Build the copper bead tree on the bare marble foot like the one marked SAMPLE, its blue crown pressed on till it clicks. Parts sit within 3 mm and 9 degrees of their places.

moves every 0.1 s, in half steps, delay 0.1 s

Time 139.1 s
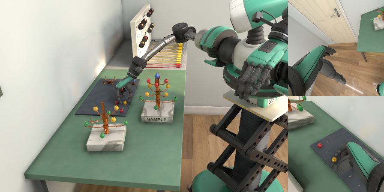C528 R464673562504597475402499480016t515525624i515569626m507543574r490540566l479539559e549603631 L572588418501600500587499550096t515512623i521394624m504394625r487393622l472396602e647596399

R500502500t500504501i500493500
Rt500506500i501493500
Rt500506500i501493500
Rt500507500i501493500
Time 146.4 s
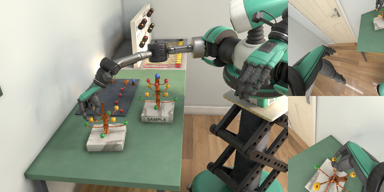C528 R437641476504597475402499481005t515532624i516559625m507545563r490543556l478542551e511606560 L572588418501600500587499550096t515512623i521394624m504394625r487393622l472396602e647596399

hold
hold
Rt501507498i501493498
Rt500501500i500499500
Rt500499500i500501500
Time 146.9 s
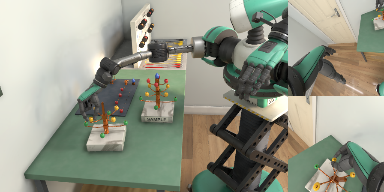C528 R437641476504597475402499481005t515532624i516559626m507545563r490543556l478542551e511606560 L572588418501600500587499550096t515512623i521394624m504394625r487393622l472396602e647596399

Rt500498500i500501500
Rt500498500i500502500
Rt500498500i499503500
Rt500494500i499508500m500500502r500499502l500499501
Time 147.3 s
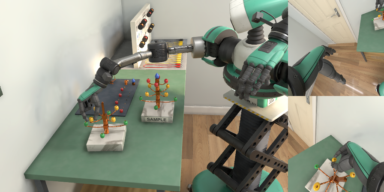C528 R437641476504597475402499481009t515529624i516561626m507545563r490543556l478542551e511605560 L572588418501600500587499550096t515512623i521394624m504394625r487393622l472396602e647596399

Rt500496500m500500504r500498506l500499503
Rm500497506r500499504l500499503
Rm499499507r500498504l501498506
Rm499501504r500499505l501499504
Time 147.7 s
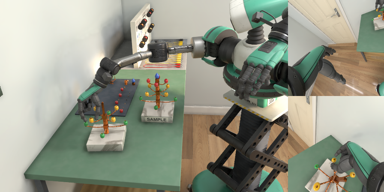C528 R437641476504597475402499481016t515525624i515569626m507543568r490541560l478540554e511605560 L572588418501600500587499550096t515512623i521394624m504394625r487393622l472396602e647596399

Rm500501504l500500503
R501492502m500500502r500501503l500500502
R500474506m500500503r500500502
R492462523500502500500r500500501
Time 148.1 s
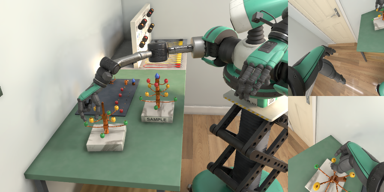C528 R437640476504597475402499481017t515525624i515569626m506543572r490540565l478539559e511605560 L572588418501600500587499550096t515512623i521394624m504394625r487393622l472396602e647596399

R478460548500506500500
R467470572500512500500m500500501
R463486588498516501500
R470500598498516501500
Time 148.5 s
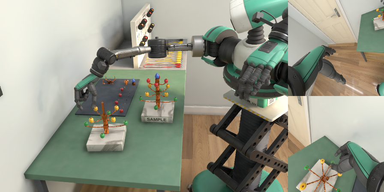C528 R432633487502597475401499488017t515525624i515569626m506544574r490540566l478539559e511602565 L572588418501600500587499550096t515512623i521394624m504394625r487393622l472396602e647596399

R486508604498516501500
R505514605498516501500
R522516604498518501500
R529518602498518499500
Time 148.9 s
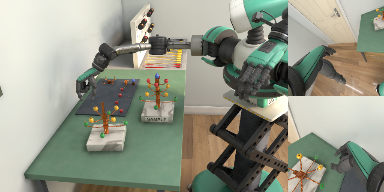C528 R429635507498596473400498498017t515525624i515569626m506544574r490540566l478539559e512604582 L572588418501600500587499550096t515512623i521394624m504394625r487393622l472396602e647596399

R531520601499516498500
R532518599500516500500
R534520598500516500500
R532518599498516499500
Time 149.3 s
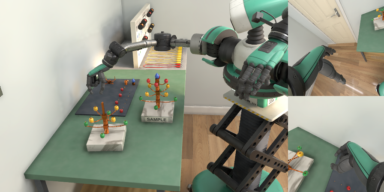C528 R436639531494596472401497513017t515525624i515569626m506544574r490540566l478539559e520606602 L572588418501600500587499550096t515512623i521394624m504394625r487393622l472396602e647596399

R532520599498516499500
R532518599499516498500
R533518601500516500500
R533518601498518501500
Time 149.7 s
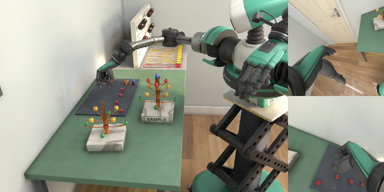C528 R443643553490595472403498525017t515525624i515569626m506544574r490540566l478539559e532605618 L572588418501600500587499550096t515512623i521394624m504394625r487393622l472396602e647596399

R532520599498518499500
R532520599499516498500
R532520599500516500500e568492541
R532520599498516501500
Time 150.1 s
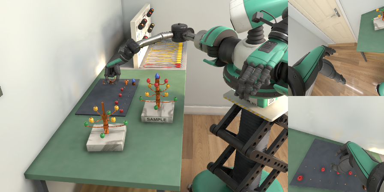C528 R450648575487595472407498538017t515525624i515569626m506544574r490540566l478539559e546602630 L572588418501600500587499550096t515512623i521394624m504394625r487393622l472396602e647596399

R532518599498516501500
R533518601499518498500
R532518599498518499500
R532520599498516501500
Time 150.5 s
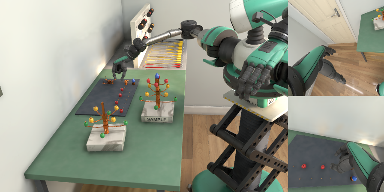C528 R457652597483595473413498549017t515525624i515569626m506544574r490540566l478539559e561600636 L572588418501600500587499550096t515512623i521394624m504394625r487393622l472396602e647596399

R532520599500516500500e555494511
R531518595500516500500e550498508
R527516586498514501500e545496506
R521518567498512501500e528496502
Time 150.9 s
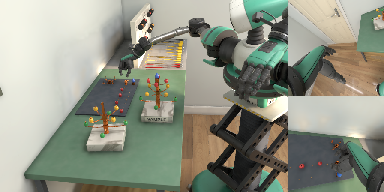C528 R463656618479594474420499559017t515525624i515569626m506544574r490540566l478539559e573598639 L572588418501600500587499550096t515512623i521394624m504394625r487393622l472396602e647596399

R512522540500508500500e511502501
R503516518e504500501
R502508506
hold
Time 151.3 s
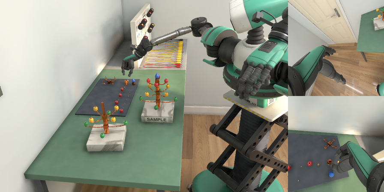C528 R465660626478594474422499563017t515525624i515569626m506544574r490540566l478539559e577598640 L572588418501600500587499550096t515512623i521394624m504394625r487393622l472396602e647596399

hold
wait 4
R498500499
hold
R500500500
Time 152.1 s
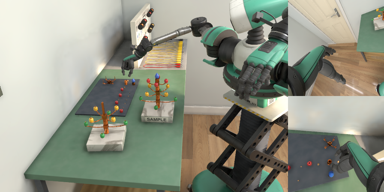C528 R465660626478594475422499563017t515525624i515569626m506544574r490540566l478539559e577598640 L572588418501600500587499550096t515512623i521394624m504394625r487393622l472396602e647596399

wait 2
R499512496
R496526493
R493534491
R493536491
